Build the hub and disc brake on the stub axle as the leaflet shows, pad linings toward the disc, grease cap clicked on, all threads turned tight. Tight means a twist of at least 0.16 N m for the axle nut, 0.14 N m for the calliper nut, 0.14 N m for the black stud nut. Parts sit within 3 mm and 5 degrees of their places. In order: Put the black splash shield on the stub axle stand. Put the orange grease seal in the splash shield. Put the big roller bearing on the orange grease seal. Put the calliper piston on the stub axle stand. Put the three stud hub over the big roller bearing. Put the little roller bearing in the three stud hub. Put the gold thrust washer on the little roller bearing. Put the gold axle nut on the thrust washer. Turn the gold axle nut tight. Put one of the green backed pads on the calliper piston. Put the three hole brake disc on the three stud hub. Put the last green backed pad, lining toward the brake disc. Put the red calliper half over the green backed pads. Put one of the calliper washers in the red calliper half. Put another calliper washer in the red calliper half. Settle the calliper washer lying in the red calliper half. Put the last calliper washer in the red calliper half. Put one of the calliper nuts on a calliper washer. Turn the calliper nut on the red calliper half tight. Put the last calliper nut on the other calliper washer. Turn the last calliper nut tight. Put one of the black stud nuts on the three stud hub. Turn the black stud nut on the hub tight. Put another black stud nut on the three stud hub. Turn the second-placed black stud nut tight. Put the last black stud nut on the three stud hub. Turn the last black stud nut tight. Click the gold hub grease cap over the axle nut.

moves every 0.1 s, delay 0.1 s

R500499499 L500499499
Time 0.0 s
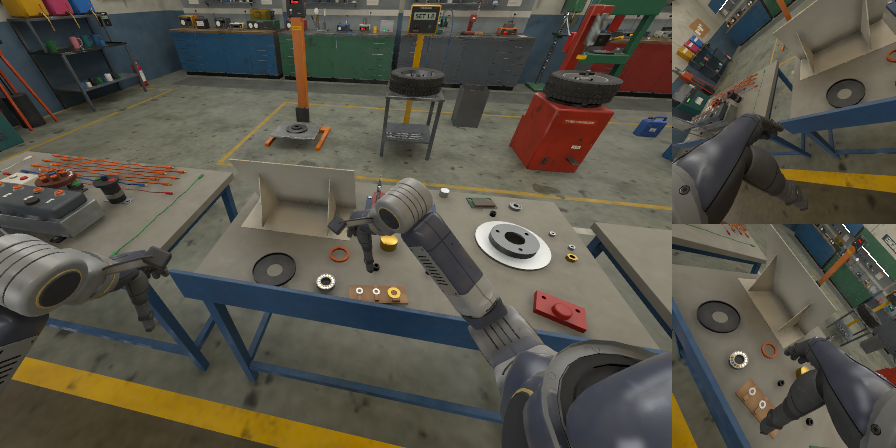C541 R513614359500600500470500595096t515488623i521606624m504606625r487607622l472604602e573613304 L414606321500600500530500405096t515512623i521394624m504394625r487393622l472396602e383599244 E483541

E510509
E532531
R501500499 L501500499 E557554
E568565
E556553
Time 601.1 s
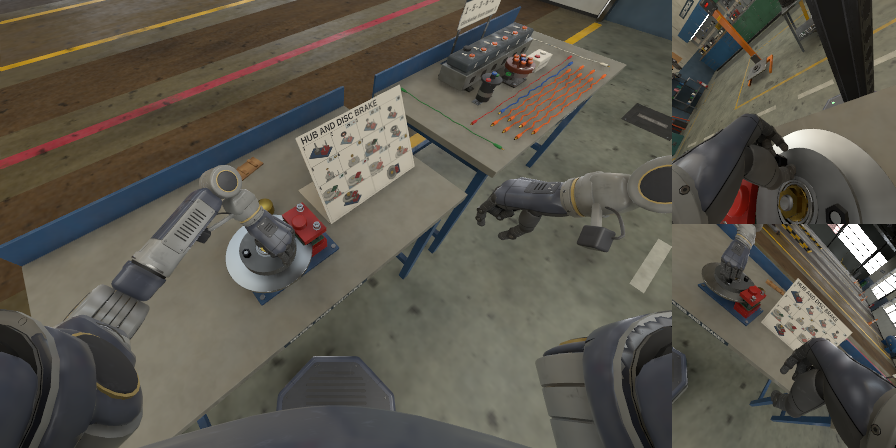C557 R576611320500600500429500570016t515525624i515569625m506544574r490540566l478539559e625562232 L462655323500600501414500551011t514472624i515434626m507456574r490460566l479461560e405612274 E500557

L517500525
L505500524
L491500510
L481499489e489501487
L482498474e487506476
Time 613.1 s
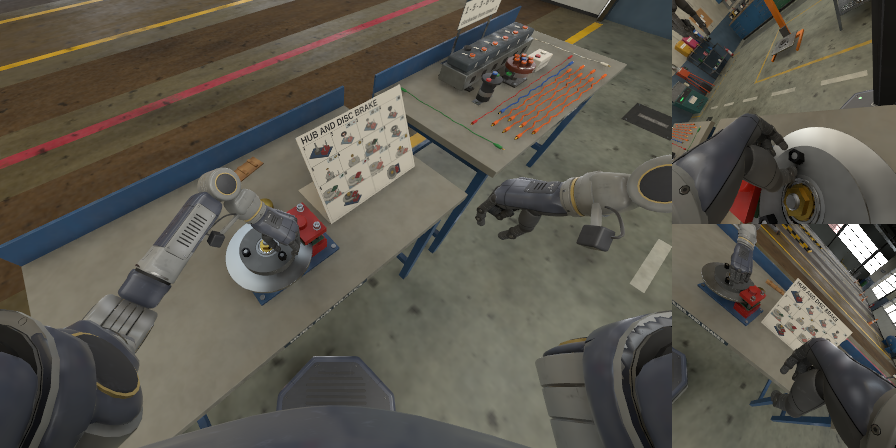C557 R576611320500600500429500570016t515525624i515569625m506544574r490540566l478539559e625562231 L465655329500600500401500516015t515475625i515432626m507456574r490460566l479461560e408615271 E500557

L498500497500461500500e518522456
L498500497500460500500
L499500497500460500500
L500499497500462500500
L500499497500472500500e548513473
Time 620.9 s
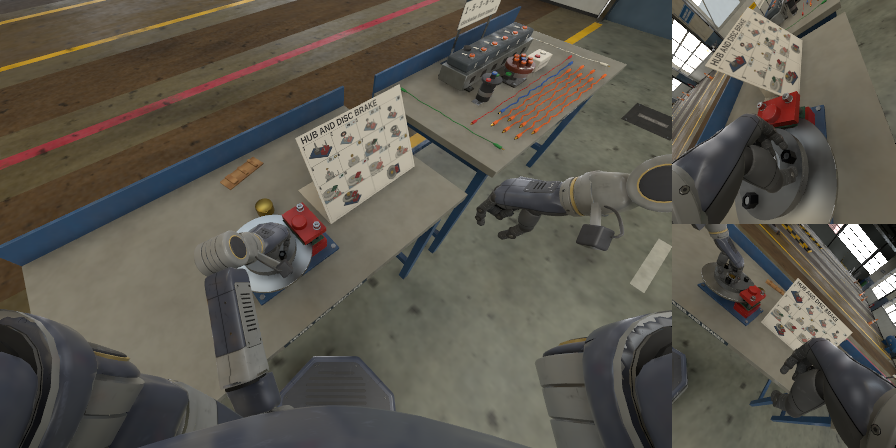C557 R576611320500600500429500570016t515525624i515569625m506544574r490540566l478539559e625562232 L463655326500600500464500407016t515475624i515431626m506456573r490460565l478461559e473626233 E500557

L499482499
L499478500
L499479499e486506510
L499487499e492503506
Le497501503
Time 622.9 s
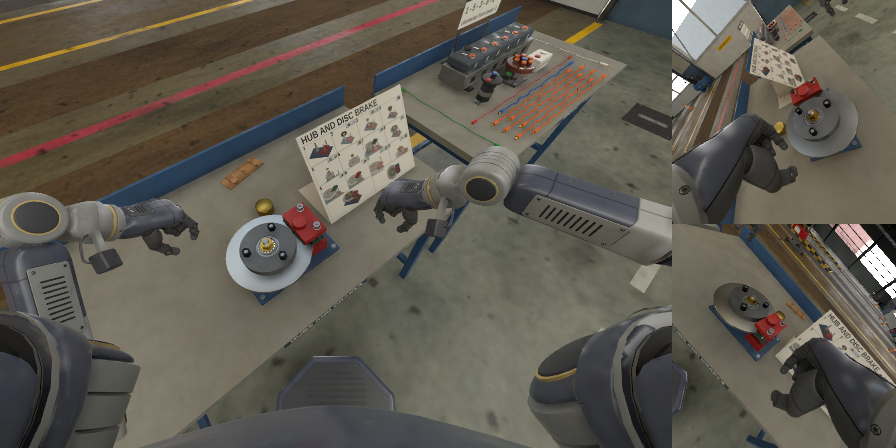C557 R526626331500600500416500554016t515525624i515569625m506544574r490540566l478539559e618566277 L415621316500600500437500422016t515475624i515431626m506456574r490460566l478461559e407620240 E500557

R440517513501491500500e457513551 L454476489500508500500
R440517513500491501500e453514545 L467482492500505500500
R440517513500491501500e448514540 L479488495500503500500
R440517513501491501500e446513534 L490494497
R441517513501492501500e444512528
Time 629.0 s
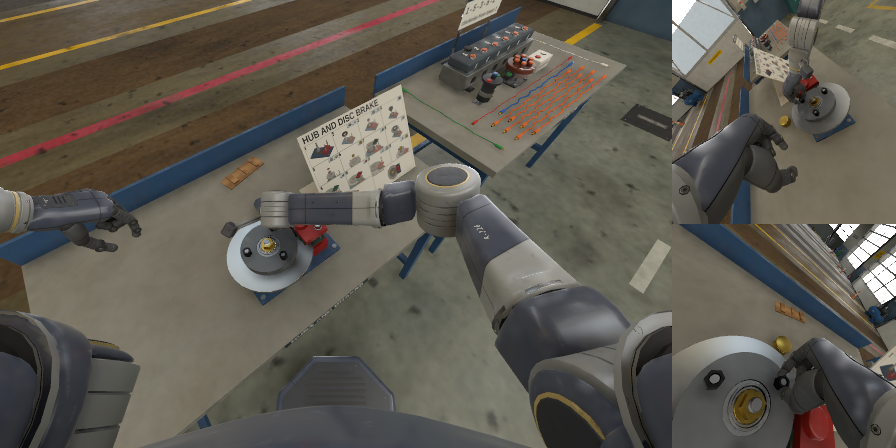C557 R454656348499600500452500588001t505535622i518559624m507545563r489543556l478542551e543583314 L396611312500600501429500429016t515475624i515431626m506456574r490460566l478461559e393608240 E500557

Rt524543473
Rt514524490i503476489
Rt499500500i501500500
Rt499499500i500502500
Rt500499500i500503500 L502499498
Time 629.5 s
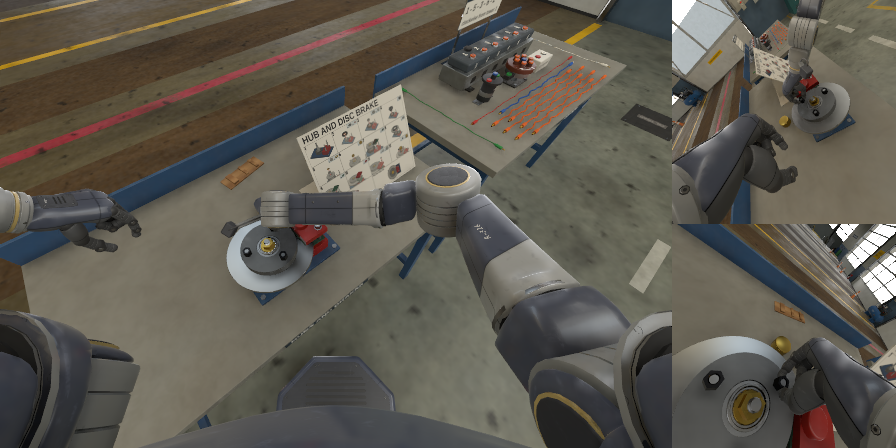C557 R454656348499600500453500588004t505533622i518559624m507545563r489543556l478542551e543583314 L396611312500600501429500429016t515475624i515431626m506456574r490460566l478461559e393608240 E500557

Rt501498499i500504500
Rt503492500i499507500m500499503r500499502l500499501
Rt507492501i498509500m500499507r500500504l501497503
Rt508495502i498505501m500498507r500499504l500499504
Ri498500501m500500506r501497504l500499503
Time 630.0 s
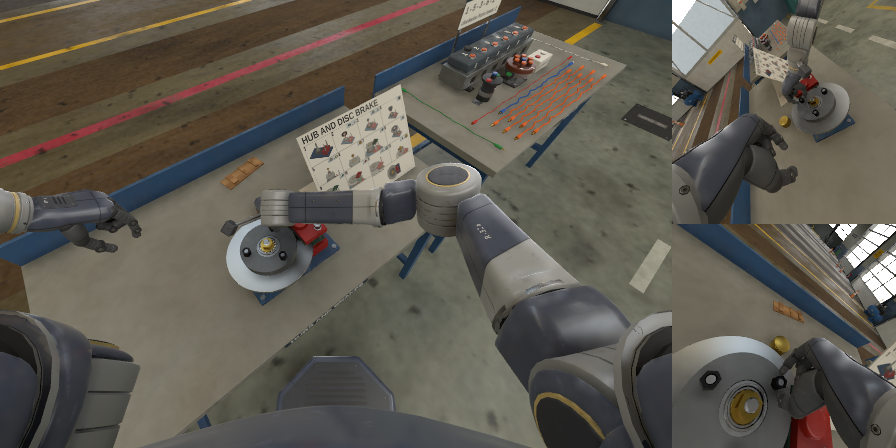C557 R454655348499600500453500588015t508526623i517568625m507544566r490542558l478540552e543583314 L396611312500600501429500429016t515475624i515431626m506456574r490460566l478461559e393608240 E500557

Rt504500501i499498500m500500505r501498504l501499505
Rm500500502r500499505
Rm500500502l501500504
R501494499
R501486499i500501500
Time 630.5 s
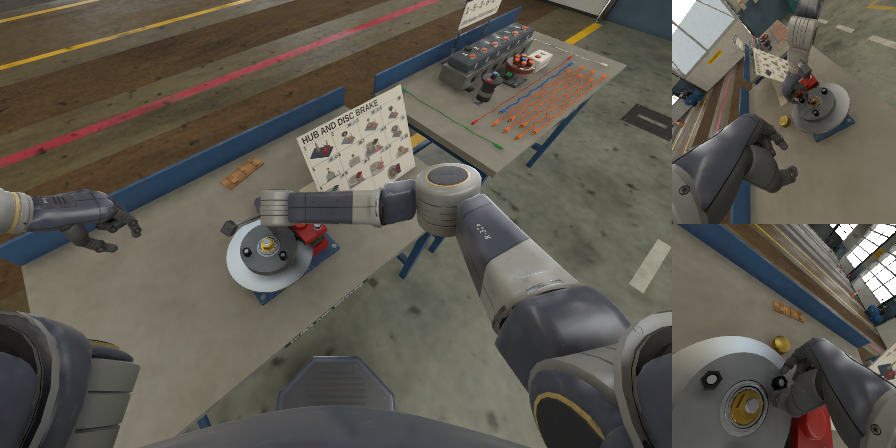C557 R454655348500600500453500588016t514524624i515568625m507543573r490540565l479539559e543583314 L396611312500600501429500429016t515475624i515431626m506456574r490460566l478461559e393608240 E500557

R501479499
R501476498
R501480498
R501490499
hold
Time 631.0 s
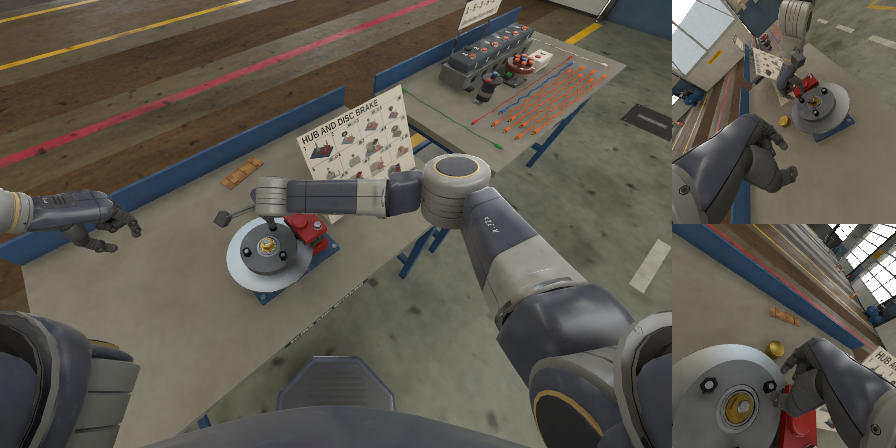C557 R454646348499600500453500588017t515524624i515569625m507543574r490540566l479539560e544579316 L396611312500600501429500429016t515475624i515431626m506456574r490460566l478461559e393608240 E500557

hold
hold
hold
R500499490500496500500t501504500i500497500e501496501
R499498481500491500500t501505500i500496500
R498498473500484500500t500505500
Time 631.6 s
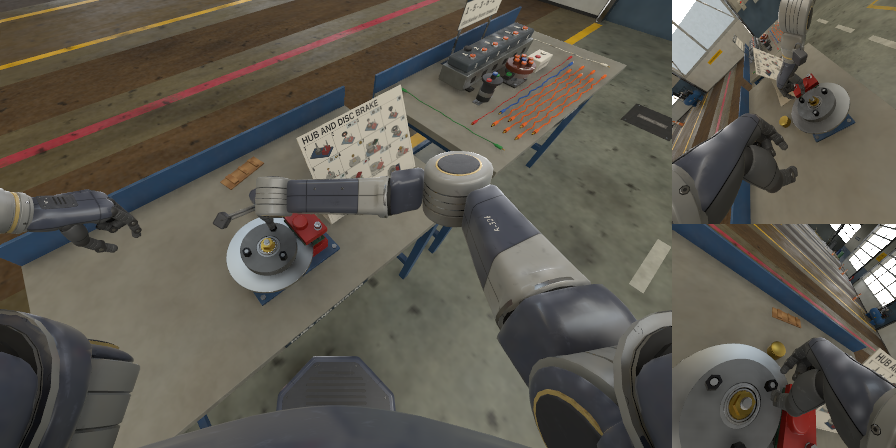C557 R453646345500600500449500586014t515526624i515568625m507543574r490540566l479539560e545578316 L396611312500600501429500429016t515475624i515431626m506456574r490460566l478461559e393609240 E500557

R497498466500478500500t500504500i500496500
R497498462500474500500t499500500i500498500e512496502
R497499460500471500500t501511497i501489497m500500499r500500499l500500499e510495502
R496501460500469500500t500501500i500498500m499500500r500500501l500499500e507494502
R496504461500469500500t502513496i502489496m500500499r500500499l500500499e503493502
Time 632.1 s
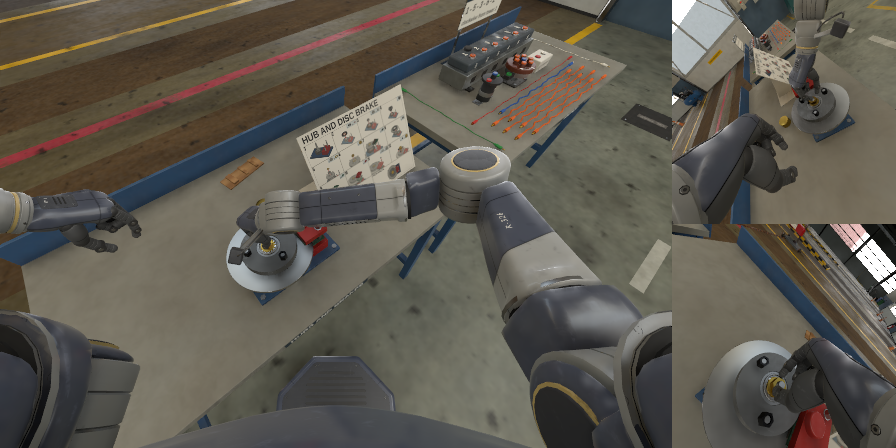C557 R452645329500600500420500560005t515532624i516562625m507543574r490540566l479539559e551577317 L396611312500600501429500429016t515475624i515431626m506456574r490460566l478461559e393608240 E500557

R497508465500472500500t499496502i499504502m500500501r500500501l500500501
R497512469500475501500t501509497i501492497m500500499r500500499l500501499
R498519475499483501500t499493502i499506502m500500501r500500501l500500501
R499524482499492500500
R500523488t499492502e493511496
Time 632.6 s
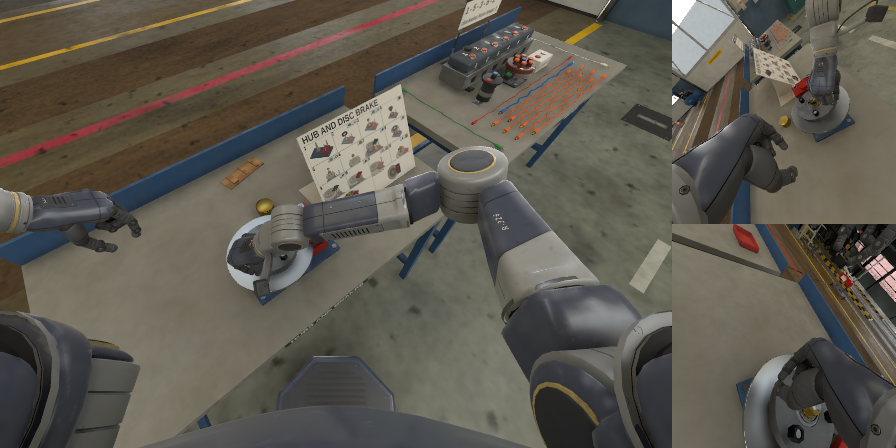C557 R449652311500600500401500515000t516537623i516557624m506543574r490540566l478539559e551577317 L396611312500600501429500429016t515475624i515431626m506456574r490460566l478461559e393608240 E500557

R501519494
R501511498
hold
hold
hold
R501504499
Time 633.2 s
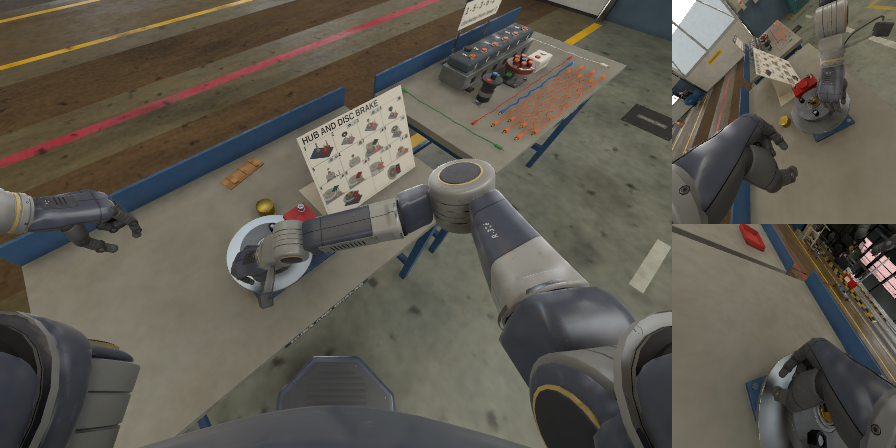C557 R449659309500600499401500514006t515531624i516561625m506543574r490540566l478539560e549582315 L396611312500600501429500429016t515475624i515431626m506456574r490460566l478461559e393608240 E500557

R501509499
R502511499501499500500
R503509499501498500500
R506506499500495500500
R509506498500491500500
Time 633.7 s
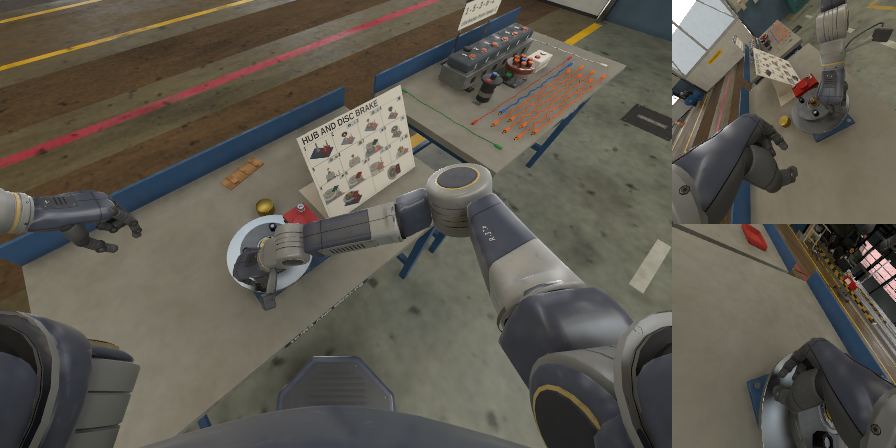C557 R449662309499600500401499512005t515532624i516562625m506543574r490540566l478539560e548583315 L396611312500600501429500429016t515475624i515431626m506456574r490460566l478461559e393609240 E500557

R512506498500489499500
R515506499500488499500
R515506499500488499500t500497501i500499500e507499501
R514506499500489498500t500496501i500498500
R512506499500491498500t499496501i500497500
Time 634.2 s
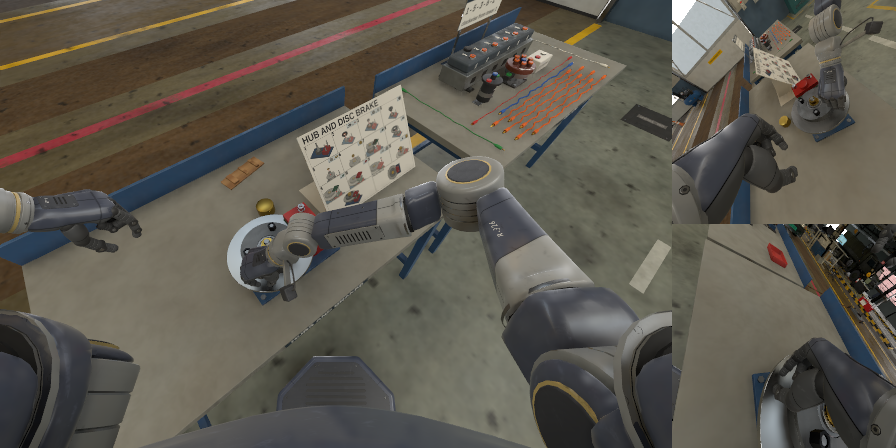C557 R454662309498600500400498492005t515534624i515565626m506543574r490540566l478539560e552581316 L396611312500600501429500429016t515475624i515431626m506456574r490460566l478461559e393608240 E500557

R511506499500494498500t499496501
R508506499500497498500t499496501i500495500
hold
Ri501495499
hold
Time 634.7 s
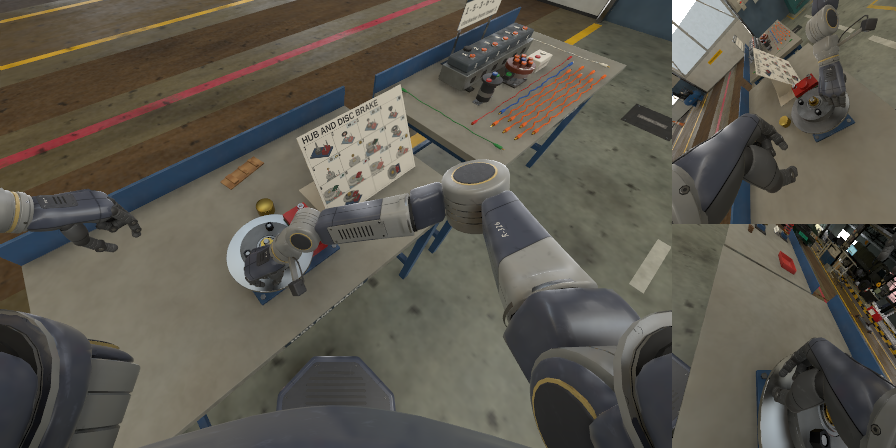C557 R456662309498600500401498485008t514530625i515563626m506543574r490540566l478539560e554582315 L396611312500600501429500429016t515475624i515431626m506456574r490460566l478461559e393608240 E500557

R504507499
hold
R503506499500499500500t501498501i500502500
R505507500500497500500i499502500
R508507500500495500500t501499500i499502500
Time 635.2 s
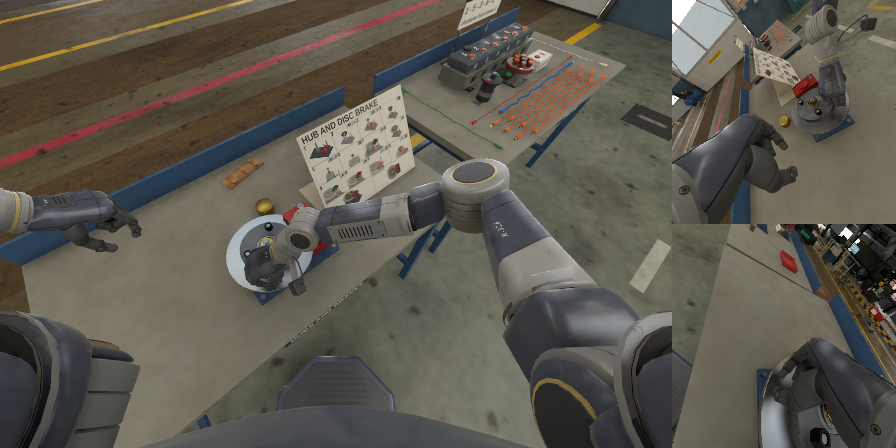C557 R456662309500600500401500484006t515531625i516560625m506543574r490540566l478539560e554582316 L396611312500600501429500429016t515475624i515431626m506456574r490460566l478461559e393608240 E500557

R510507500500494500500
R510506500500494500500i500501500
R508506500500496499500t500496501
hold
Rt500498501
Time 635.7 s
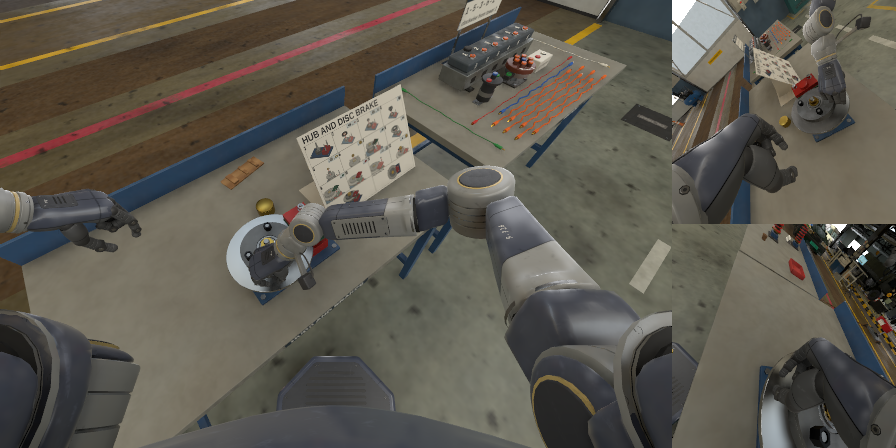C557 R459662310499600499403499476005t515533624i515562625m506543574r490540566l478539560e556584315 L396611312500600501429500429016t515475624i515431626m506456574r490460566l478461559e393608240 E500557

Rt500506498i501493498m500500498r500500498l501500498
Rt501513496i502487496m500500497r500500497l501500497
Rt501515495i502486495m500500497r500500497
Rt501511497i501492497m500500497r500500497l501500497
Rt499489503i498510503m500500502r500500502l500500502
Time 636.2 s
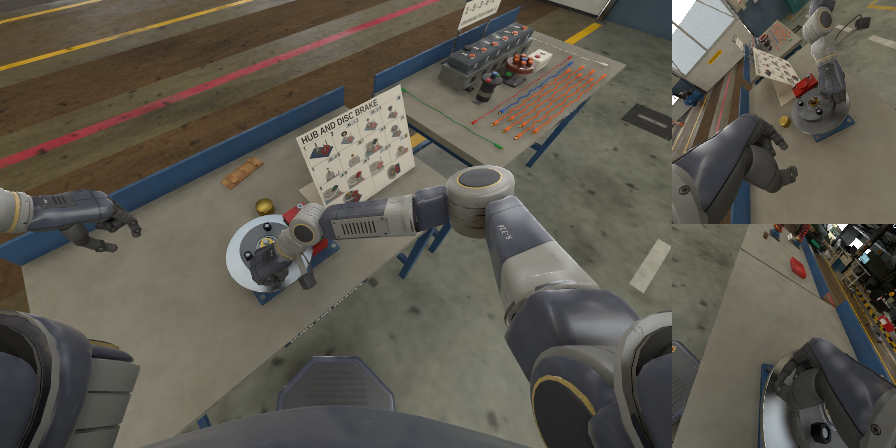C557 R459663310500600500403500475000t516541621i517552622m507543571r490540563l479539557e556584314 L396611312500600501429500429016t515475624i515431626m506456574r490460566l478461559e392608240 E500557

Rt499486504r500500502l500500502
Rt498485504i498510503
R504505499500498500500t499485504i499509503m500500501r500500501l500500501
R506506500500496500500t499486503i499508502
Rt499487503i499507502
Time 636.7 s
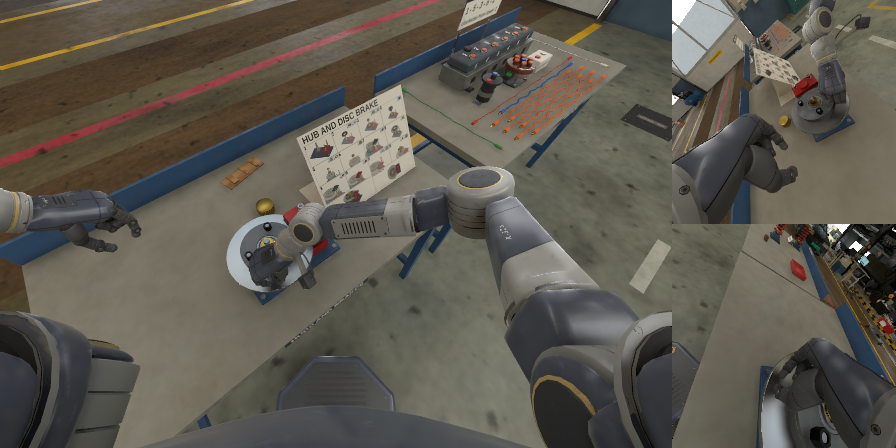C557 R459662310499600499404499474002t515534624i516560625m507544574r490540565l479539559e556584315 L396611312500600501429500429016t515475624i515431626m506456574r490460566l478461559e393608240 E500557

R505507500t499488502i499506501
Rt499488502i499505501
hold
Ri499503501
Rt499492501i499502500
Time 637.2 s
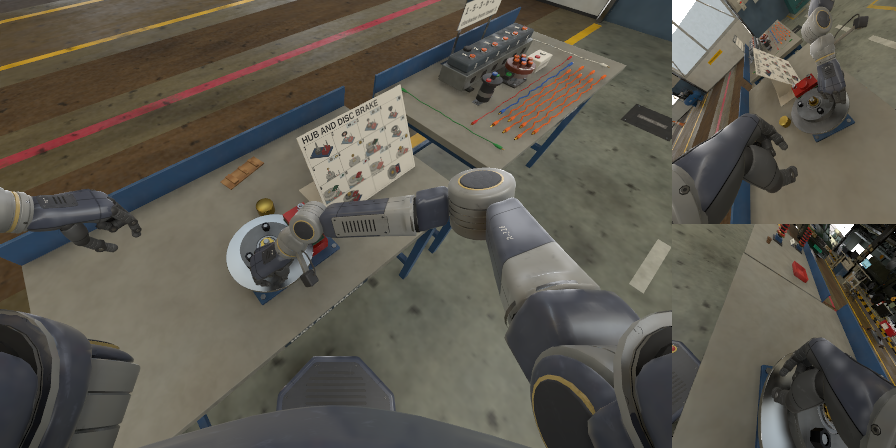C557 R459662310499600499404499472010t515529625i515565626m507544574r490540566l479539559e557585314 L396611312500600501429500429016t515475624i515431626m506456574r490460566l478461559e393608240 E500557

Rt500493501i500501500
Rt500494501
Rt500495501i499500500
Rt500496501i499500500
Rt500498501i499499500
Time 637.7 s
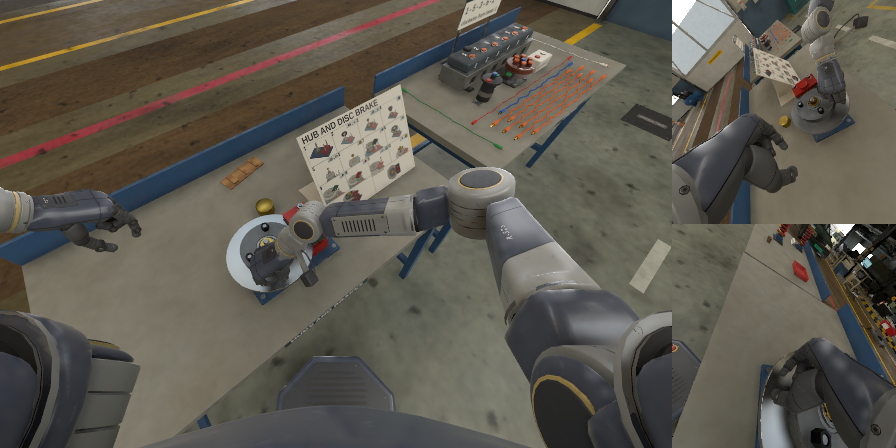C557 R459662310500600500404500472012t514527625i515564626m507544574r490540566l479539559e556584314 L396611312500600501429500429016t515475624i515431626m506456574r490460566l478461559e392608240 E500557

Ri500499500
Rt501500500i500499500
Ri500499500
R501508497500501500500t501501500i500499500
R499507497500504500500t501502500i500498500e497500500
R496507496500506500500t501504500e494497501
R494507496500508501500t502505500e494498501
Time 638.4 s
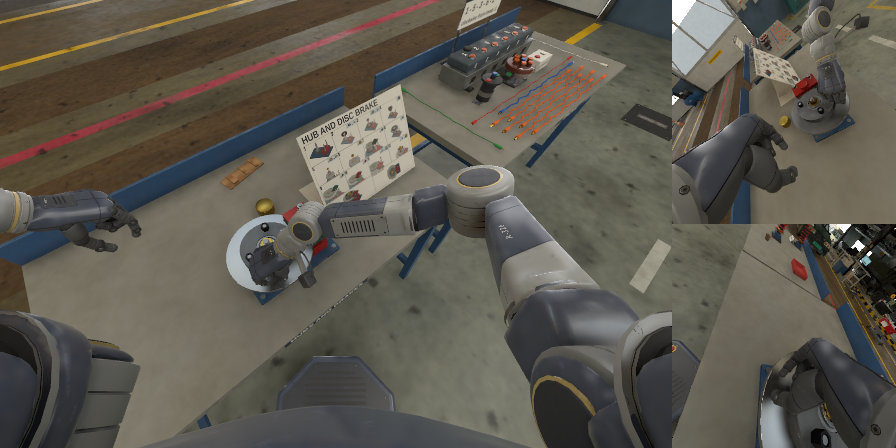C557 R459662310500600500403500475012t514526625i515563626m507543574r490540566l479539559e555583315 L396611312500600501429500429016t515475624i515431626m506456574r490460566l478461559e392608240 E500557

R494507496500508501500t502507499e494499501
R495507496500506501500t502509499e495500500
R498507496499503501500t502510498i500501500e497503499
Rt502511498
R501507497t502511497i500500499
